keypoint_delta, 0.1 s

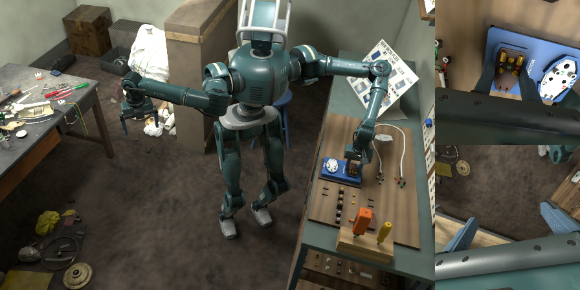R -301 907 1049, 0 100 0, 94 0 35, 110. L 606 1190 1086, 0 100 -1, -95 1 32, 41. Base. Camera 1253, 0 69 72, 100 0 0

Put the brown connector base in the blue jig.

R500500500 L500502498509500497491500503 B500500500
